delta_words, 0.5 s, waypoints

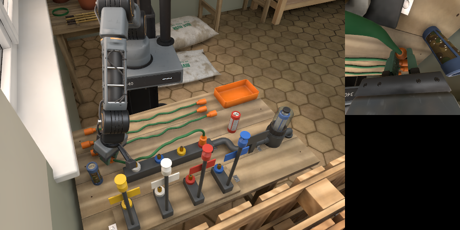R -206 711 472, -27 96 1, -56 -15 -81, 22. Base. Camera 752, 1 73 68, 100 -1 0

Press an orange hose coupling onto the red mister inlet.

R right 101 up 75 near 14 tipnear 6 ccw 12 tipright 27 close 22
